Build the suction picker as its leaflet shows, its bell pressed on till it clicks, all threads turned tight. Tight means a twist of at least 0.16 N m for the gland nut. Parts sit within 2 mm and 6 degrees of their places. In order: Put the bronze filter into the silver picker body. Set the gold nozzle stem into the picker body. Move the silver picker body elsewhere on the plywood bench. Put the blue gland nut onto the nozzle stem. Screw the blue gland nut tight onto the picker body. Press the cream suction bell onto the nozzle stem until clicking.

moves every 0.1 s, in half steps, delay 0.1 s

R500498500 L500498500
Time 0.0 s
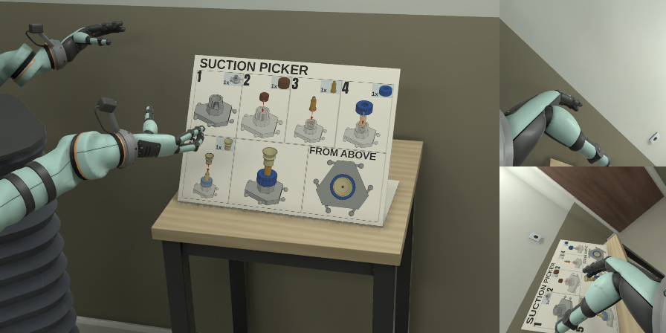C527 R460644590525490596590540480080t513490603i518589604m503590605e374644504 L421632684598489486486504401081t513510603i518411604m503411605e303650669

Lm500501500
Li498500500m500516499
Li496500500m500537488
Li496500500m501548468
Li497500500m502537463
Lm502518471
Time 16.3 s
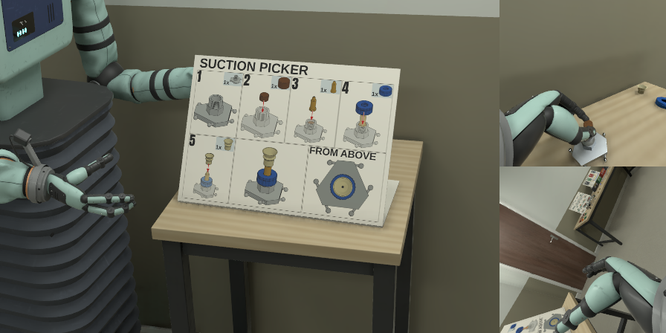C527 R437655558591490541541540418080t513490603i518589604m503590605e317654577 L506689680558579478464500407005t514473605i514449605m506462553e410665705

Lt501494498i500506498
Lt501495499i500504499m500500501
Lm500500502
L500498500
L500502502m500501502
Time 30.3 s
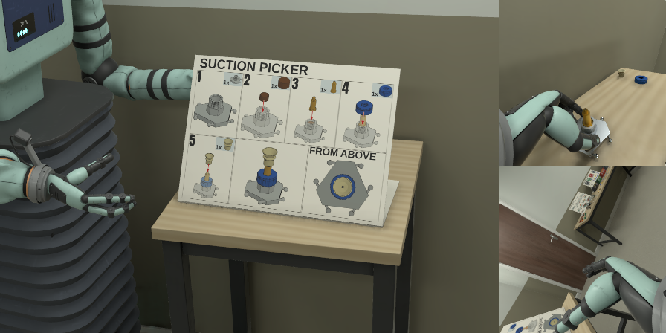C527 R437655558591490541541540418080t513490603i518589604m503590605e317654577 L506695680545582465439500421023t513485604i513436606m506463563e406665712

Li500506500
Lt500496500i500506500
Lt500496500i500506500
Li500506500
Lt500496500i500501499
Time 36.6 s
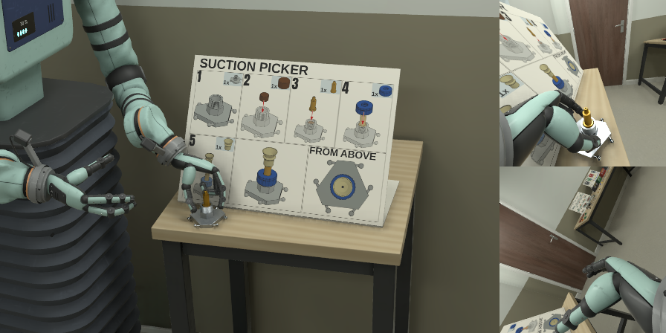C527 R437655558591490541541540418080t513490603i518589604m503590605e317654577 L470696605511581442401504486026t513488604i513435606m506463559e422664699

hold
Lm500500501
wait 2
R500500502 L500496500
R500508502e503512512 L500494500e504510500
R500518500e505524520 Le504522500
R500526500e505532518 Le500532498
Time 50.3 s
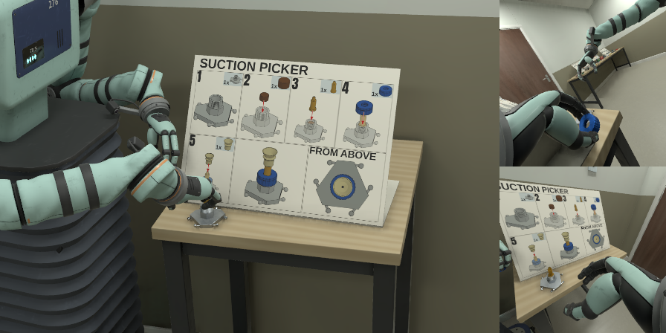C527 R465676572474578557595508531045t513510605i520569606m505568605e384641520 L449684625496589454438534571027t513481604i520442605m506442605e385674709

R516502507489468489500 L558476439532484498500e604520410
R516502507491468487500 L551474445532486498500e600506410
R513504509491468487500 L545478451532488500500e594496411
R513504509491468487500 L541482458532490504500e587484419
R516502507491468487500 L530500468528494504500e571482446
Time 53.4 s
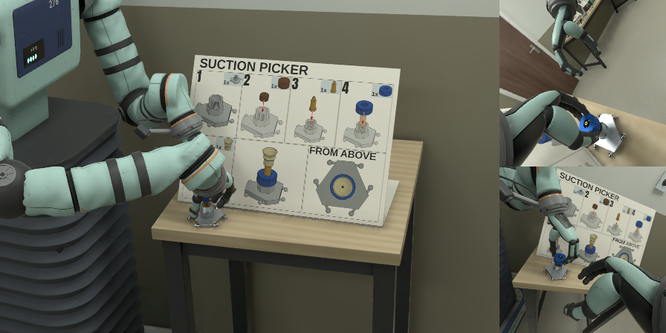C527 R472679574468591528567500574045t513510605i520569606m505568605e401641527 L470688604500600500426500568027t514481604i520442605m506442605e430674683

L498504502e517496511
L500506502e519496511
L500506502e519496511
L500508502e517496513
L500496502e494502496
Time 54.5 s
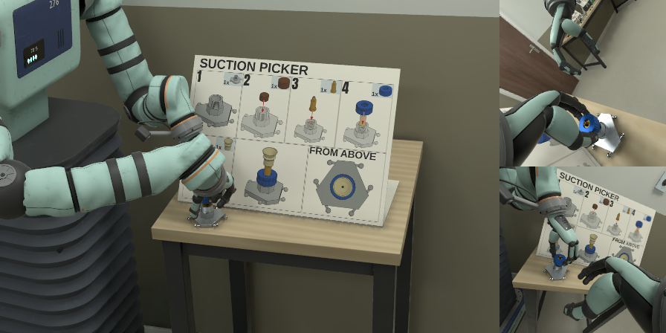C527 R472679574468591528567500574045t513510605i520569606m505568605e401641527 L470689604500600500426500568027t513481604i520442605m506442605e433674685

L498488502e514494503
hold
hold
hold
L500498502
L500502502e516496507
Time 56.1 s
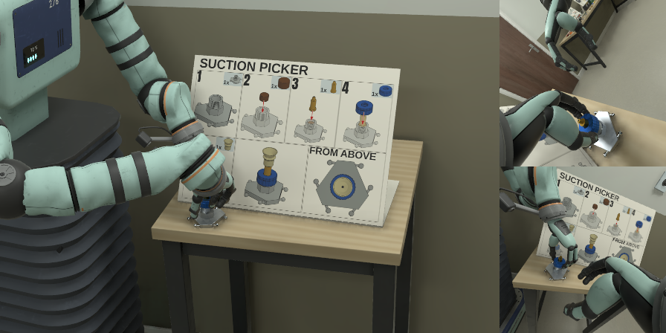C527 R472679574468591528567500574045t513510605i520569606m505568605e401641527 L470692604500600500426500568027t512481604i520442605m506442605e440671689

hold
hold
hold
Lt503484496i498509497m500508497
hold
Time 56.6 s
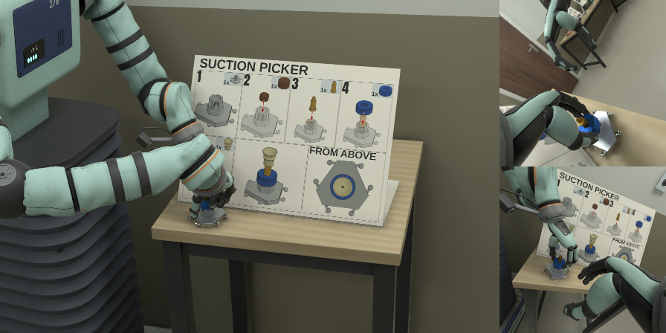C527 R472679574468591528567500574045t513510605i520569606m505568605e401641527 L470692604500600500426500568027t512481604i520442605m506442605e440671689

Lt502487497i499507498m500507498
Lt500495499i500503499m500502499
Lt499500500i501500500m500499500
Lt499501500i500499500m500498500
Lt499501500i500498500m500498500
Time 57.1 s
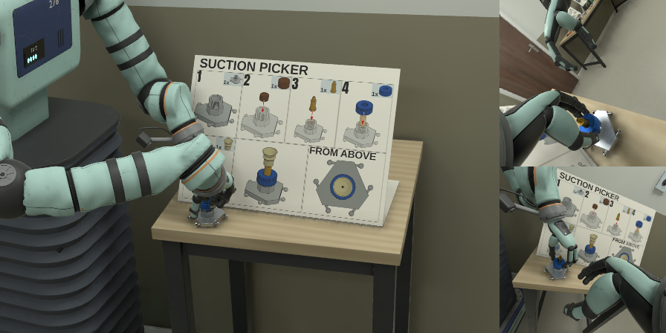C527 R472679574468591528567500574045t513510605i520569606m505568605e401641527 L470692604500600500426500568029t513483605i521441605m506441605e440671689

L498496502t499502500i499497500m500498500
Lt500505500i500494500m500494500
Lt500510500i500490500m500490500
Lt500508500
Lt500505500
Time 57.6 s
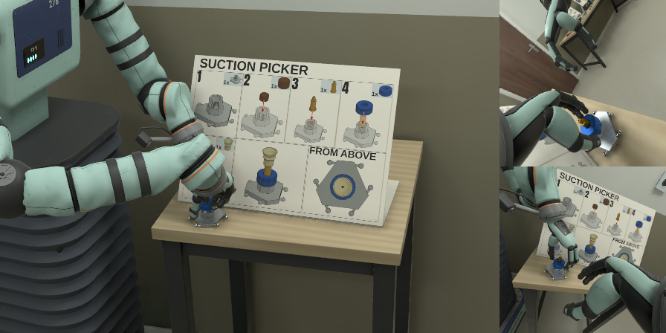C527 R472679574468591528567500574045t513510605i520569606m505568605e401641527 L470692604500600500426500568044t513489605i520433605m506433606e440671689

Lt500501500
hold
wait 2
L494470502498498498500e518490499
R498496508498498498500 L484444501496494496500e522490493
R494498536494492494500 L460450502493488490500e504498492
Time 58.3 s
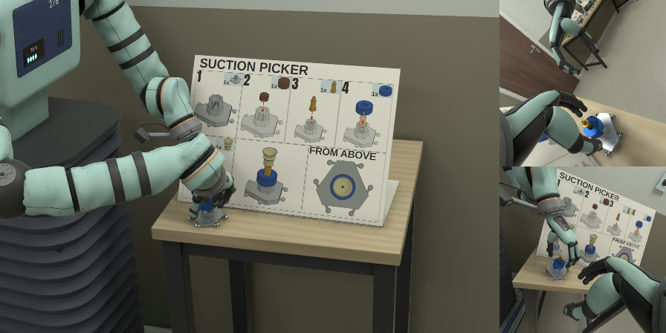C527 R472679574469591528567500574045t513510605i520569606m505568605e401641527 L469688604501600499426501567050t512492605i521429605m506430605e442670689

R492500566491484487500 L438468504491480487500t500503500i499498500m500497500e474512494
R489500583487478481500 L431492518492478498500t500508500i500492501m500492500e446522503
R489502589483478477500 L434518532498478508500t500510500i500490500m500490500e431526514
R489502581484480473500 L437536544508478506500e427524518
R490502568484482471500 L443544551516478501500e427520516
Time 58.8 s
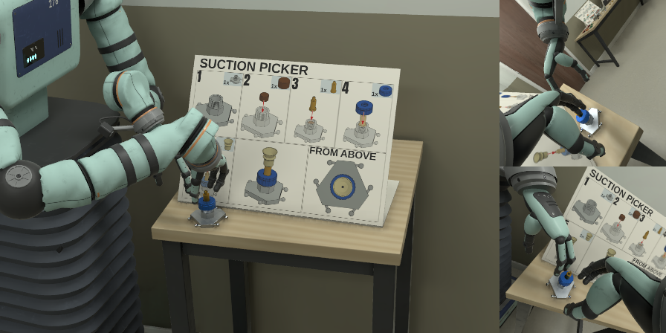C527 R470681593481597512553500585045t513510605i520569606m505568605e404644532 L453685609504600495414506551066t512500605i520421606m506422606e432674690

R491510554484486471500 L451540545524480495500e434514506
R494514540487488475500 L458532538529484492500
R495508522493492486500 L470528526531488492500
L481524517526490494500
L492512508516494495500
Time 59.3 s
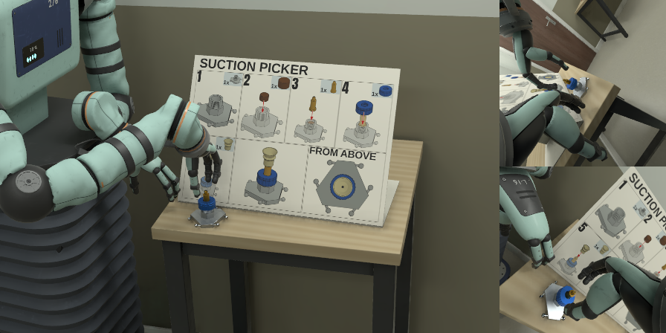C527 R469683603500600500544500590045t513510605i520569606m505568605e405648537 L442696620509598519407501538071t512502605i520419605m506419605e414678691

L496502502506498498500
hold
L500496502
hold
Lt514493501i500493499m500497500
L498498502t539470496i501484495m499488499
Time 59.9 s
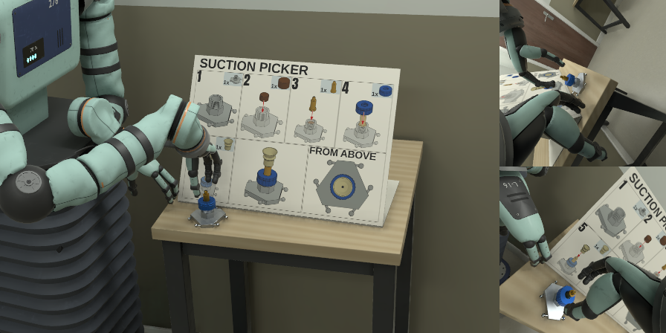C527 R469683603500600500544500590045t513510605i520569606m505568605e405649537 L442697621509597524407500536071t512502605i520419605m506419605e411678689

Lt549447481i502468483m499471495
Lt534431465i502469480m498462487
Lt502434461m498468485
Lm499483488
Lt483477486i500495494m500491492
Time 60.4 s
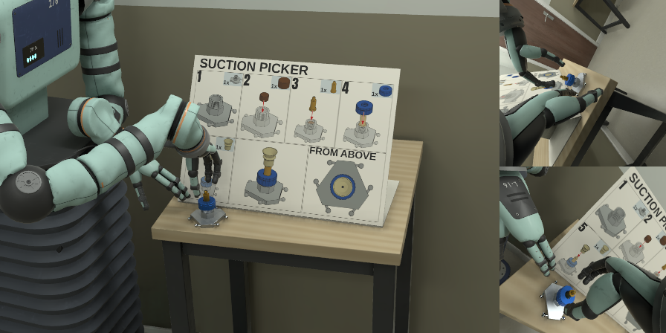C527 R469683603500600500544500590045t513510605i520569606m505568605e405649537 L442697621509597524407500536040t565436576i523384587m504382596e411678689

Lt491493497m500494494
R500500502t500501500m500499500 L500500500t494497499
R500514502i500499500 L506510492i500499499
R500530502 L511520485
R500536502 L515520481500500502500
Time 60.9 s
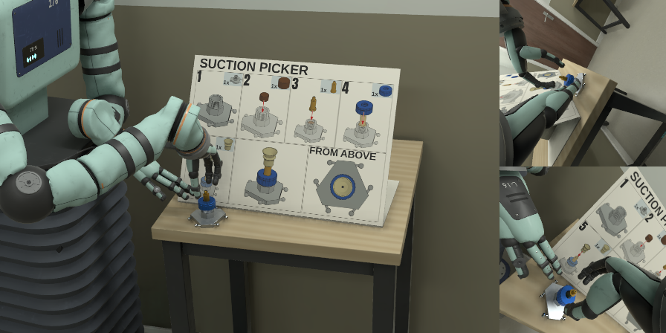C527 R470685603500600500543500590045t513511605i520569606m505568605e404649538 L442698620510597524407500536025t547413563i523380581m504371586e412678689

R500530502500494498500t500501500i500498500m500499500 L519514481
R498516502500460500500t500504500m500498500 L515510487
R498504502500422500500t500501500m500499500e547478519 L508510492e520498497
R500498502500408500500 L502510498e518500503
R500496502500404500500 L498512504
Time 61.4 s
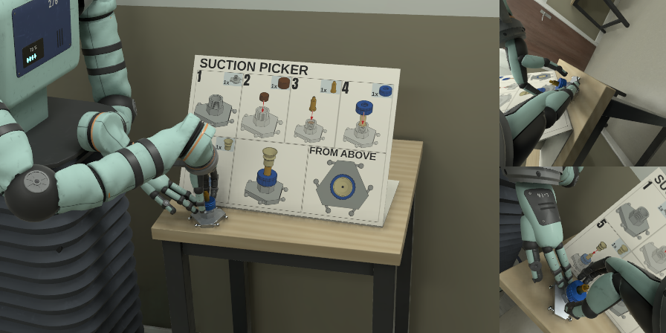C527 R470692603500600500514500599041t513513605i520567606m505566605e408649541 L446703615509597524407500536025t547413563i523379581m504371586e417677686

R500494502500404500500 L496514506
R500494502500410500500 L496516506m500501501
R500494502500444500500 L496518506
L496518506i501503504m501504505
L498516506m502505506
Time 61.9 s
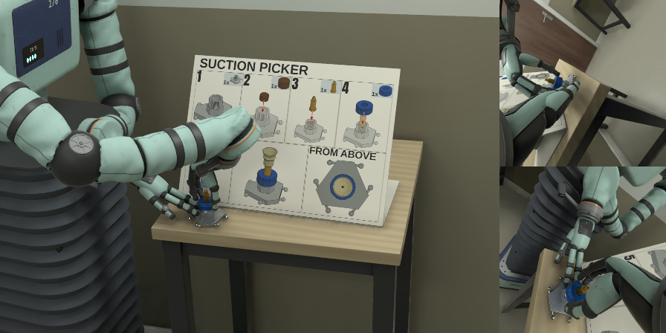C527 R470692604500600501440499580041t513512605i520566606m505566605e423641552 L446706616511597523407502536030t547413563i522375575m502367580e419677688

R498498498498500500500 L498512504i502505507
R500498500 Li502507509
Li503508510m503507509
Li503509511m503508510
Rt500504499i500497499m500498499 L498514506i503510512m503509511
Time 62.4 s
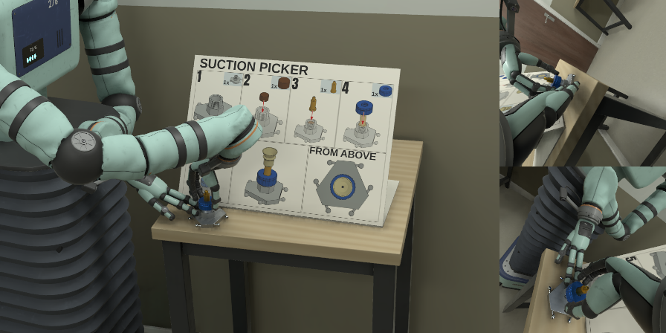C527 R470692604500600500439500579041t513512605i520566606m505566605e424641553 L446707616512597522407504536031t547413563i521374573m502366578e419677688

R500498500t500502500i500498500m500498500 L496520506i503511513m503510512
Rt500507500i500495500m500495500 L496524506i503512514m503511513
Rt500504500i500496500 L496526508i503513516m503512514
Rt500504500i500495500m500495500 L496524508i504514517m504513515
Rt500499500i500495500m500495500 Li504516519m504515517
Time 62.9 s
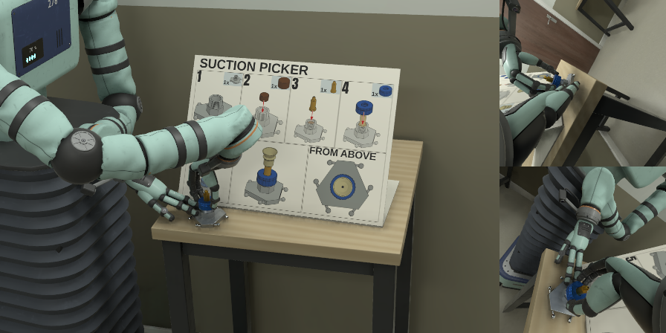C527 R470692604500600500439500579032t513517605i520562605m505562605e424641553 L445708616515597521407506536032t547413563i521373572m502365577e419677689

R500496500500508500500i500495500m500495500 Lm504516518
R500496500500522500500t500504499i500499499m500499499 Li504517520m504517519
R502498498500556500500t500509498i499497499m500497498 Li504518520m504518520
R502498498500590500500t501513498i499496499m500495498 Li504520521m504519520
R500498498500606500500t501510498i499494499e427540452 Li504522522m504520521
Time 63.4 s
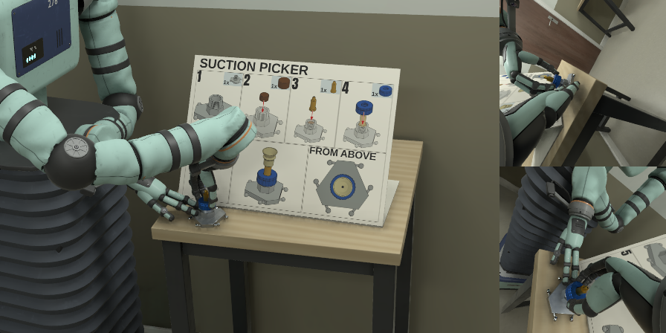C527 R470692604500600500458500591028t513519604i520560605m505560605e420643549 L445708616516597520407508536032t547413563i522373572m503365577e420677690

R500498498502608500500t501509498i499493498m500493498 Li504523523m504520521
R502500498502608498500 Li504524523m504521521
R502500500500608498500t500506499i499495499m500494499e437540488 Li504525523m504522521
R500498500500608500500t499502500i500498500m500498500 Li504526523m504524522
R502498498502602498500t499500500i500501500m500501500e454552531 Li504525522m504525522
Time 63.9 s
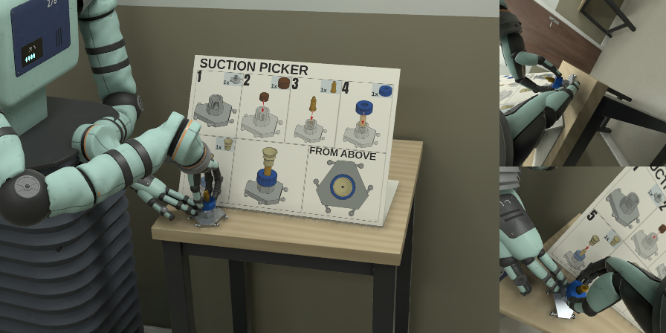C527 R470692604500600499555501584027t514520604i520559605m506560605e402653540 L446708616516597520407509536030t547413563i522375575m503367580e420677690

R502498498500556496500t500499500i500502500m500502500 Li504526523m504526522
R502498498500502498500t500499500i499502500m500503500 Li504527523m504526522
R502500500500448500500t500498500i500503500m500503500 Li504528523m504527522
R500500502500408500500t499495500i500505500m500505500e544450469 Li503530523m504527522
R502496500500394500500t499494500i500504500m500503500 Li503531523m504527522
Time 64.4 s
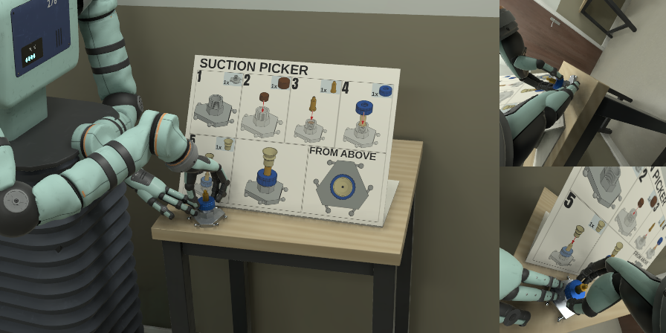C527 R470692603500600500575500566032t514518604i520562605m506563605e398656541 L446707616517597519407509535028t547413563i522377578m503369583e420677690

R502496500500392500500t499496500e564456506 Lm504528522
R502496500502392502500
R502496502502392502500t500504500i500497500m500497500 L493530510511500521500i504531522m504528521
R502494502500392500500t500506500i500491500m500495500
R500494502500400500500i500495500m500495500 Li504530521
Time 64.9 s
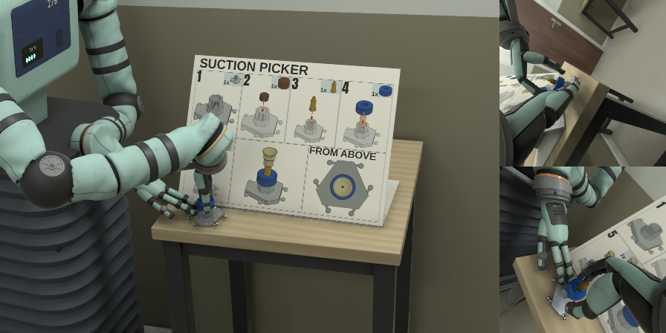C527 R470692603500600500483500599039t513514604i520566605m506566605e415644544 L446707616518597519407510535026t547413563i522378580m503371585e420677690

R500496502500444502500t500504500i500501500m499500500 L493532510
R502496500498498502500t500504500m500501500
R500498498498552500500
R500498498500592500500t500499500i499498500m500498500e437536448
R500498498500606500500t500503499i499495499m500496499
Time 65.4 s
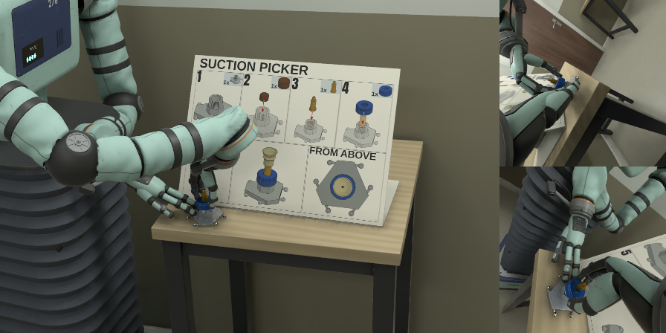C527 R470692604500600500457500590031t513521604i521565605m505564606e421641548 L446707616518597518407511535026t547413563i523379580m504371586e420677690

R500500500500608500500t501507498i499493499m500493498 Lm504527520
R500500500502608498500t501511498i499492499m500493498e432534466
R500498500502608498500t501509498
R500498502502608498500t501504499i499496500m500499500e445548507
R502498502502600498500t501496500i500501500m500504500
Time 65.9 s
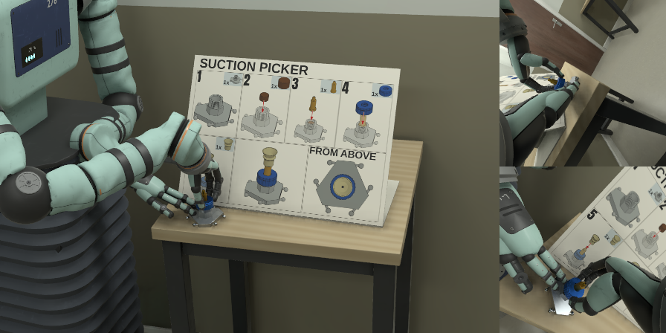C527 R470692603499600499555501583025t512522604i520562605m505559604e403650538 L446707616518597518407511535025t547413563i523379581m504371586e420677690

R502496502502556498500t501491501i500504500m500508501
R502498504500502498500t502491501 Lm505526519
R502500502498448500500t502492501
R502500500500410500500t501497500e540448472
R502498498502396500500t500499500
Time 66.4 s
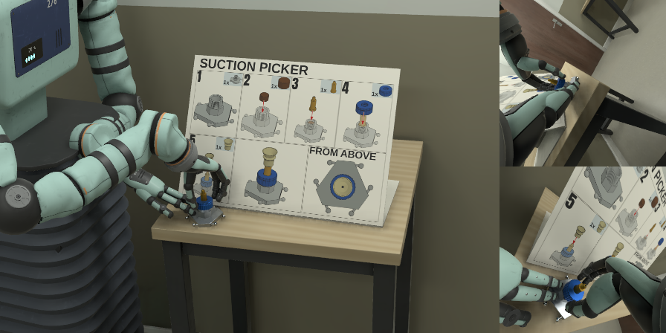C527 R470692604500600499575500566040t513513605i520566605m505566605e400654539 L445707616519597518407511535025t547413563i523379581m504372586e420677690

R504496498502392500500e560460510
R504498500500392502500
R504498502500392502500t500504500m500497500 Lm505525518
R502496502500390502500t500506500m500495500
R502496500500400502500m500495500 Li503528519
